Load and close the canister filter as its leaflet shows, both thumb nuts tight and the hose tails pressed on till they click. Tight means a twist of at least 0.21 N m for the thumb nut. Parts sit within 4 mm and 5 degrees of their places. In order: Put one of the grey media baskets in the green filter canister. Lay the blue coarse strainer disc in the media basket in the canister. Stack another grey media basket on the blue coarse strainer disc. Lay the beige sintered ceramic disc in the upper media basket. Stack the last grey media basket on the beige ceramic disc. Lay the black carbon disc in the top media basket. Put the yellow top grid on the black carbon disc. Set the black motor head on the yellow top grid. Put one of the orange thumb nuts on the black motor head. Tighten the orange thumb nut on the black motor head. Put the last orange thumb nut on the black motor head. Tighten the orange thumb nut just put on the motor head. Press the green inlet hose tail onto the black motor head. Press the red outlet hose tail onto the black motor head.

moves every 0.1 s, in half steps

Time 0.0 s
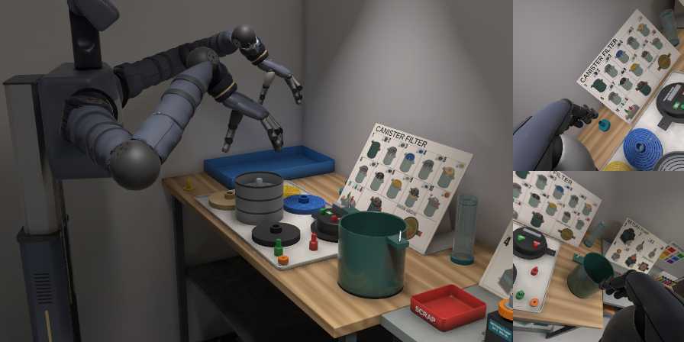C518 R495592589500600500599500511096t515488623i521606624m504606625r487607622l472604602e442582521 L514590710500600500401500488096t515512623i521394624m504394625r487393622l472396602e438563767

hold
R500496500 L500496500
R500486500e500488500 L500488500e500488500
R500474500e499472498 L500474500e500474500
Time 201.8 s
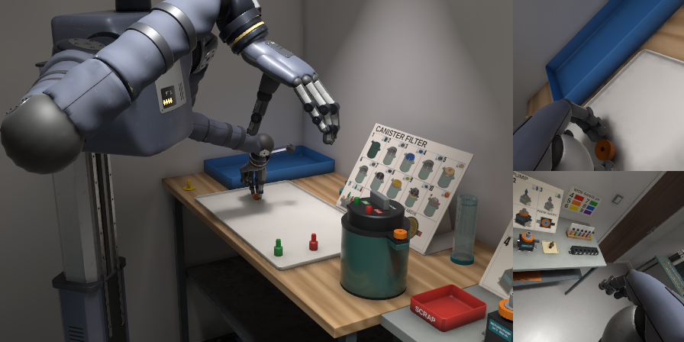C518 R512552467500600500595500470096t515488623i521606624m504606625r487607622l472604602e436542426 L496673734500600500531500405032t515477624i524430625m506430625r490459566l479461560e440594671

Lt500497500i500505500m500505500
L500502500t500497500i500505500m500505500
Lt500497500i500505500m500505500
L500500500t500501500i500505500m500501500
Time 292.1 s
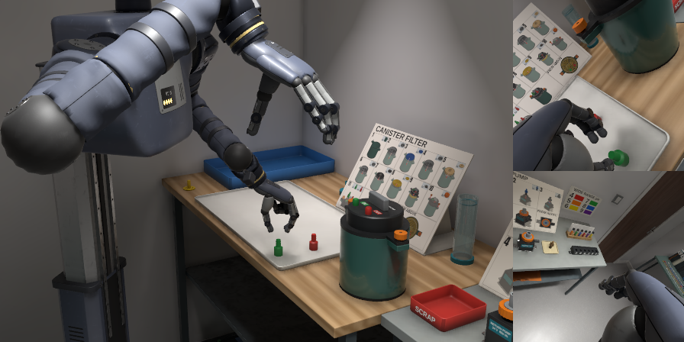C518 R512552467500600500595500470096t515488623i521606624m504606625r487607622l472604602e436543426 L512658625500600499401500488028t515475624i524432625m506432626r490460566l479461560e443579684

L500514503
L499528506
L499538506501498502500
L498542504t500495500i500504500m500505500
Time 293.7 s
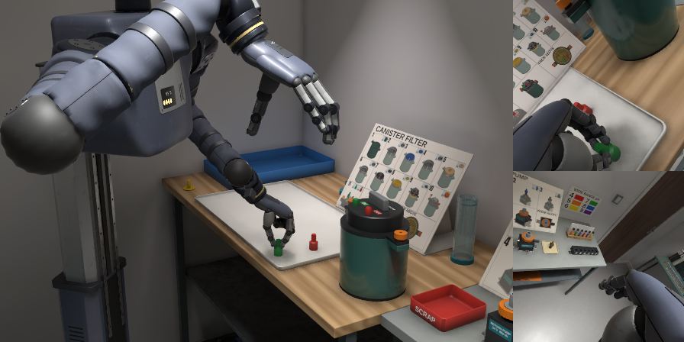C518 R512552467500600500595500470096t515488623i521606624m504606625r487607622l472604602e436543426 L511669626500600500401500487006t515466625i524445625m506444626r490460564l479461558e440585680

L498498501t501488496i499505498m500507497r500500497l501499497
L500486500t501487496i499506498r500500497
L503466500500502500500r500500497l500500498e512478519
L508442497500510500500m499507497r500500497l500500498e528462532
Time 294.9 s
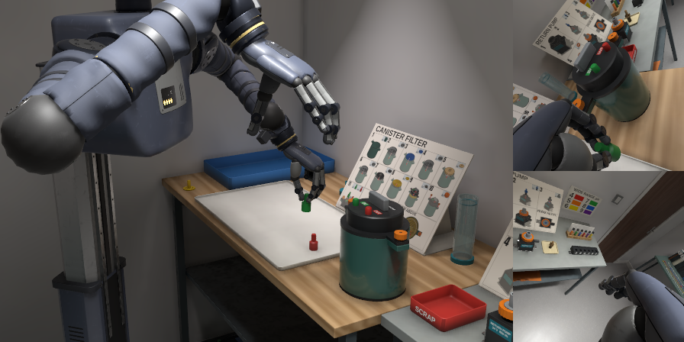C518 R512552467500600500595500470096t515488623i521606624m504606625r487607622l472604602e436543426 L530630612500600500407500536005t516465625i524445625m506445626r490459557l478458551e475559693

L551438455499536498500r500498499
L552440454500536500500
L554440449500536500500
L559440446498536501500
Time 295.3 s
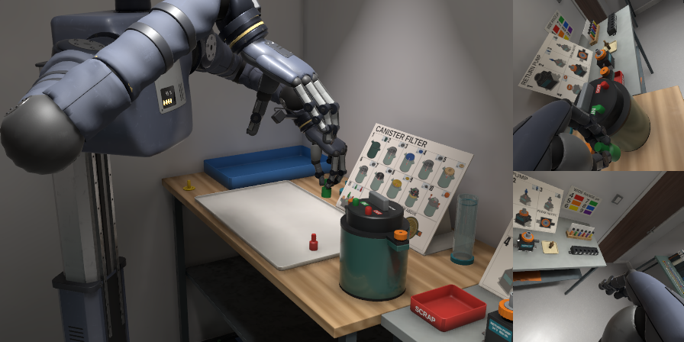C518 R512552467500600500595500470096t515488623i521606624m504606625r487607622l472604602e436543426 L542617602500600501420500560005t516465625i524445625m506445626r490457556l478458551e485561689

L565442444498534501500
L562450446499528498500
L552464454499522498500
L535482467499514498500
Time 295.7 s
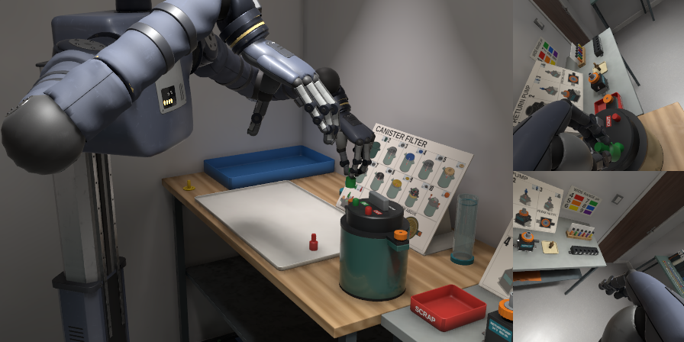C518 R512552466500600500595500470096t515488623i521606624m504606625r487607622l472604602e436543426 L555608591500600500433500575005t516465625i524445625m506445626r490457556l478458551e498572679

L519498482499508498500
L508502494m500508496
L502500499
hold
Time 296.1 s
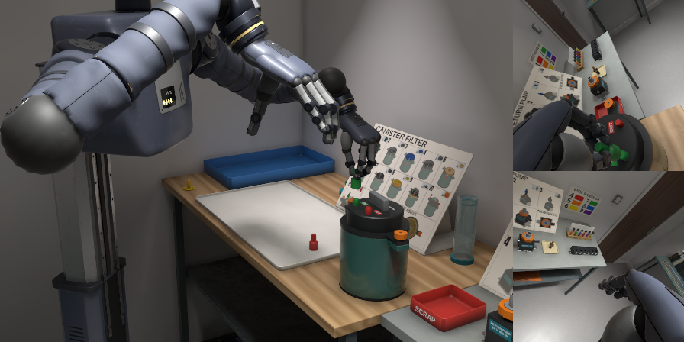C518 R512552467500600500595500470096t515488623i521606624m504606625r487607622l472604602e436543426 L556608590500600500435500576005t516465625i524445625m506445625r490457556l478458551e500575676

hold
hold
hold
L500500503
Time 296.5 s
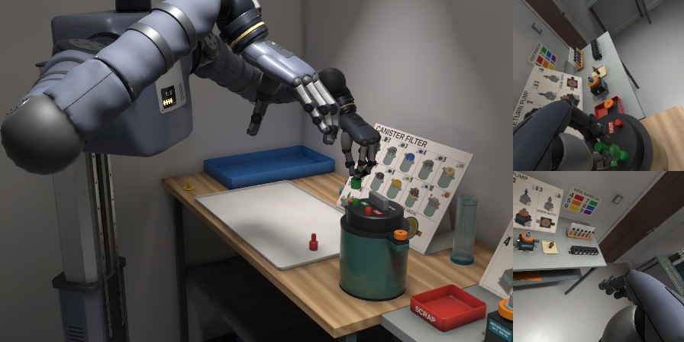C518 R512552466500600500595500470096t515488623i521606624m504606625r487607622l472604602e436543426 L556608589500600500435500576005t516465625i524445625m506445625r490457556l478458551e500575676

hold
hold
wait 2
L500502500
L502506499
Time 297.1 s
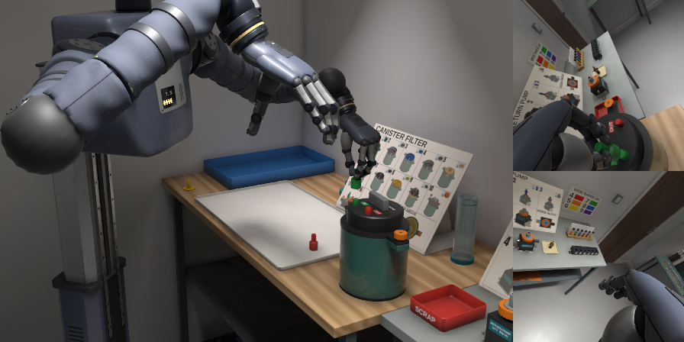C518 R512552467500600500595500470096t515488623i521606624m504606625r487607622l472604602e436543425 L556608590500600500435500576005t516465625i524445625m506445625r490457556l478458551e500574676

L500510497
L500512497
L499512498
L499510498499500498500
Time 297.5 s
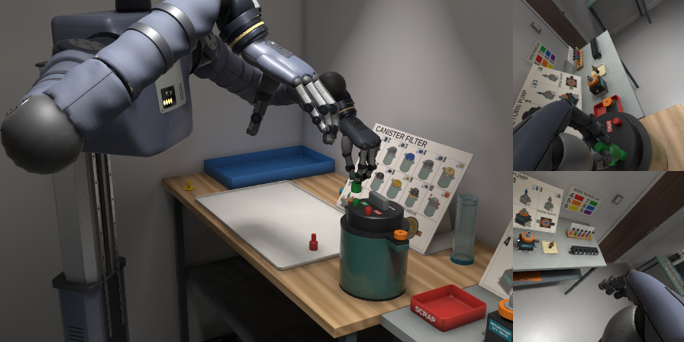C518 R512552467500600500595500470096t515488623i521606624m504606625r487607622l472604602e436543425 L556611589500600500435500576005t516465625i524445625m506445625r490457556l478458551e500576676

L500510497
L502510499
L500512500
L500512500
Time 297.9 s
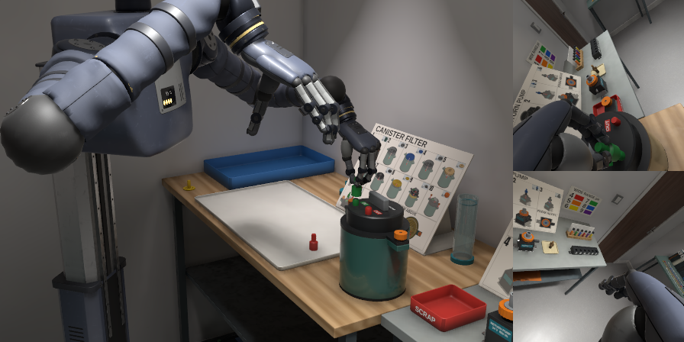C518 R512552467500600500595500470096t515488623i521606624m504606625r487607622l472604602e436543425 L556613589501600499435501576005t516465625i524445625m506445625r490457556l478458551e499576675

L500512500
L500510500
L500510500
L500512500
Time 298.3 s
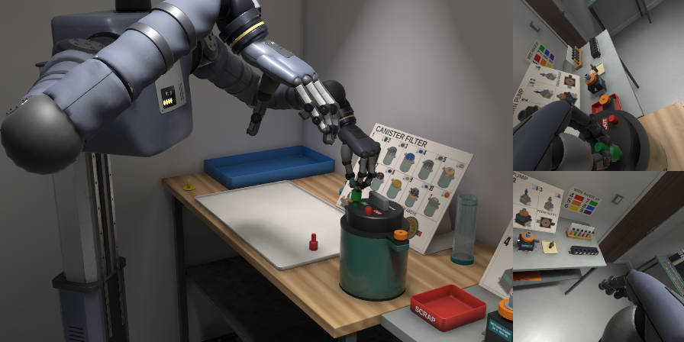C518 R512552467500600500595500470096t515488623i521606624m504606625r487607622l472604602e436543426 L556616589501600499435501576005t516465625i524445625m506445625r490457556l478458551e498577675

L498512501
L498510501
L500510500
L500512500
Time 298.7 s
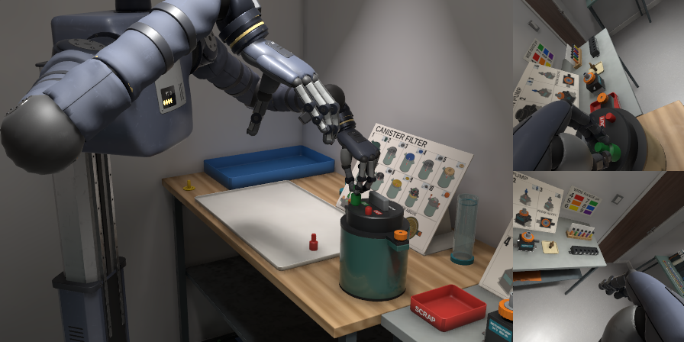C518 R512552467500600500595500470096t515488623i521606624m504606625r487607622l472604602e436543426 L556618589501600499435501576005t516465625i524445625m506445625r490457556l478458551e498578675

L500508500
hold
L500500500
hold
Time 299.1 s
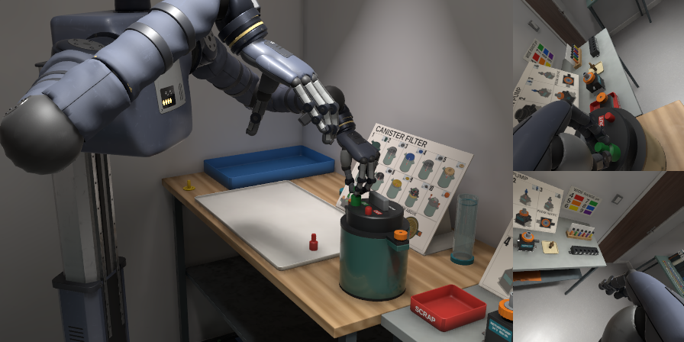C518 R512552467500600500595500470096t515488623i521606624m504606625r487607622l472604602e436543425 L556619589501600499435501576005t516465625i524445625m506445625r490457556l478458551e498578675

hold
hold
hold
hold
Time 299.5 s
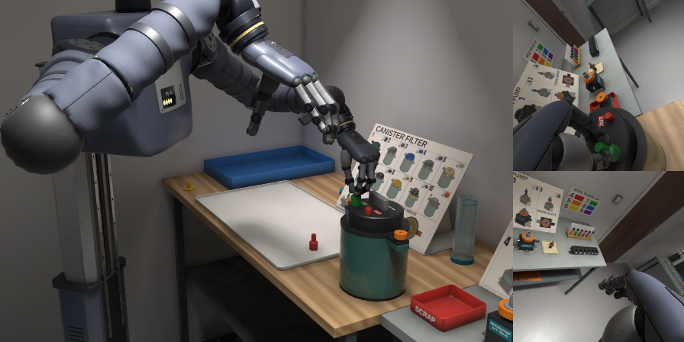C518 R512552467500600500595500470096t515488623i521606624m504606625r487607622l472604602e436543425 L556619589501600499435501576005t516465625i524445625m506445625r490457556l478458551e498578675

L500504500t501483494i498508497m499511494
L500510500t502478492i497510496m499513493
L500514500
L500518503t502477491
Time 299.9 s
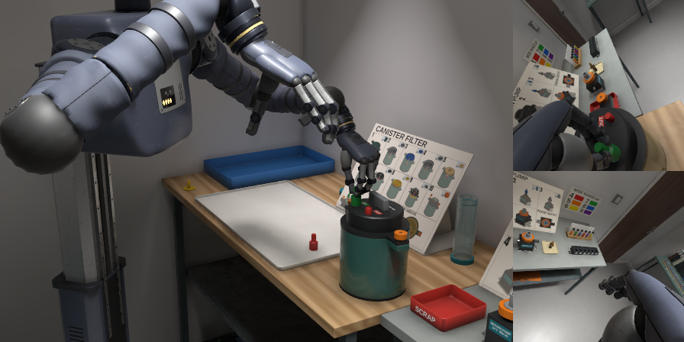C518 R512552467500600500595500470096t515488623i521606624m504606625r487607622l472604602e436542426 L556619589502600499435502576004t516465625i523446625m506446625r490457556l478458551e497579675

L500524503
L500530503
L500532503t502476491i498510496m499510496
L500534503
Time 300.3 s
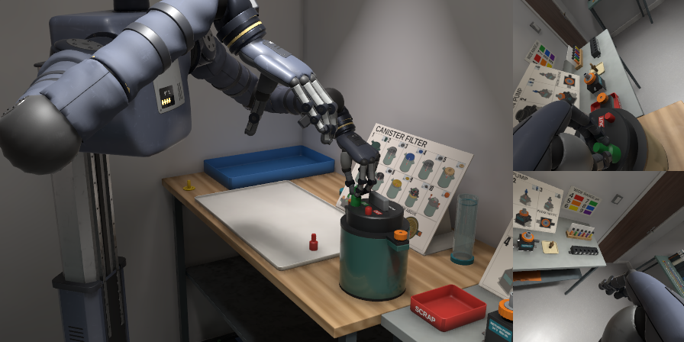C518 R511552466500600500595500470096t515488623i521606624m504606625r487607622l472604602e436542425 L557620589503600498435503576004t516466625i523447625m506447623r490457556l478458551e497579675

L498534504
L499536506
L499536506504500505500
L499538506
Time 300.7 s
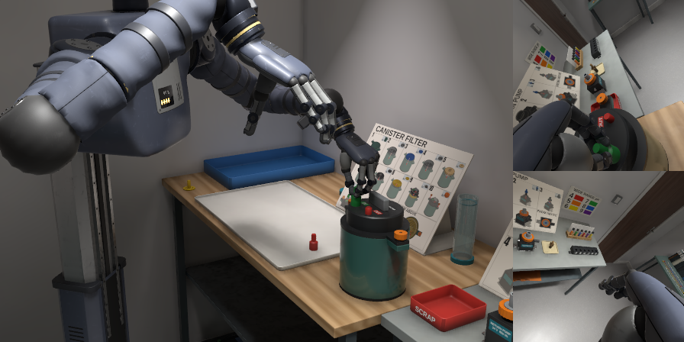C518 R511552466500600500595500470096t515488623i521606624m504606625r487607622l472604602e436543426 L557620588504600498435504576004t516466625i523447625m505447623r490457556l478458551e497579675

hold
L499540506
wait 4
L504502502t501487496i499504498m500504499
L501502504t500501500i500501500m500501500
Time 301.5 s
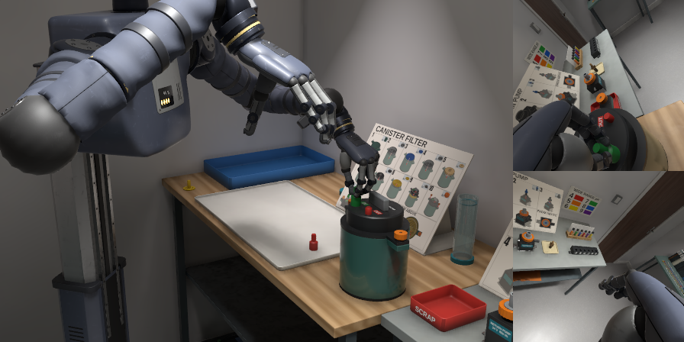C518 R511552466500600500595500470096t515488623i521606624m504606625r487607622l472604602e436543426 L556619589502600500435502576005t516466625i523446625m505446624r490457556l478458551e498579675

Lt500502500i500499500m500500499
L501500504t500502500i500498500m500497500
L498486504t500503499i500496499m500495500
L500470503t499506500i501490500m500490501r500501502l500501501
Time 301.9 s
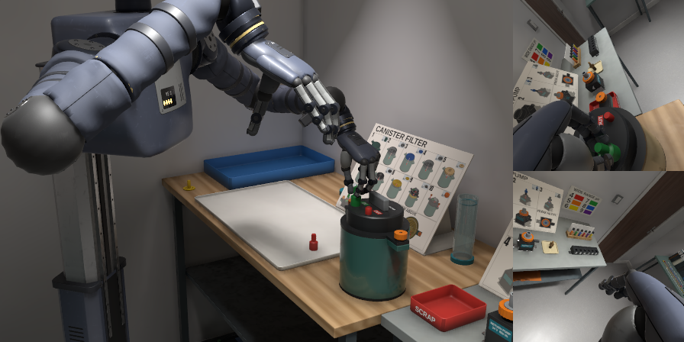C518 R512552466500600500595500470096t515488623i521606624m504606625r487607622l472604602e436543426 L556618589501600500435501576011t516470625i524443625m505444623r490457556l478458551e498578675

L501458507500498500500i500487500m501489501r500503503l500500503
L495458517500494500500t499503500i500490501m501492502r500502506l500501503
L484470538500488500500i499496500m501496501r500501504l501503504
L473490562501482502500r500500503l501502505
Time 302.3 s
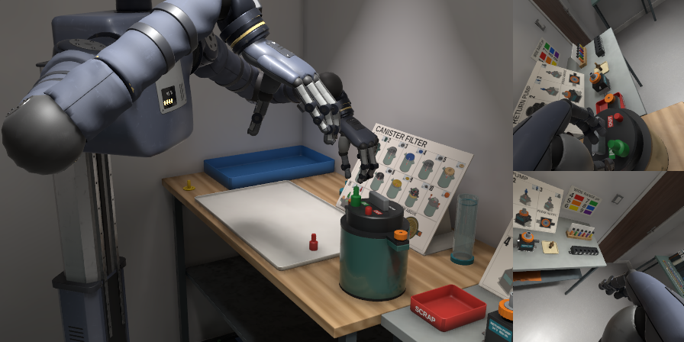C518 R512552466500600500595500470096t515488623i521606624m504606625r487607622l472604602e436543426 L555610593501600500431501573027t515475625i524431625m506434625r490460561l478460555e497572679

L465510581501476502500i500501500m500499500r500500502
L461528589501472502500r500500502
L464544587501468502500r500500502l500500502
L465554578501468502500r500500502e502340516
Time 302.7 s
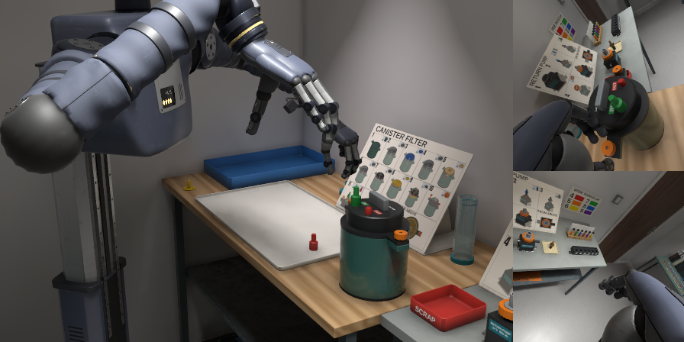C518 R512552467500600500596500470096t515488623i521606624m504606625r487607622l472604602e436543426 L547616612501600501418500557027t515475625i524432625m506433625r490460564l479461559e487547692

L465562571500468503500r500500502e513384497
L468568569500466503500e505448496
L472576565501466502500
L473582559501466502500
